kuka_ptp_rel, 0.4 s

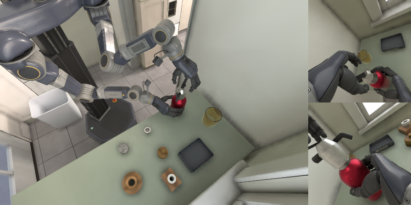R joints -54 25 34 78 -41 -24 108, 634 62 88, 64 71 -28, 74 -67 0, 67, tips 15 5 124, 21 87 125, 4 88 125, -13 87 122, -27 83 109. L joints -41 76 44 70 -49 -89 -10, 634 65 239, 0 0 -100, -100 -1 0, 64, tips 15 -8 124, 23 -87 126, 6 -86 126, -10 -40 66, -21 -39 59. Torso joints 548. Camera 717 -346 736, -26 46 -85, 88 48 -1

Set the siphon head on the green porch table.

R: GRIP(52.4)
L: PTP_REL {A1 -1.02, A2 -4.72, A3 1.13, A4 1.72, A5 1.46, A6 2.83, A7 1.62}
L: GRIP(64.2)
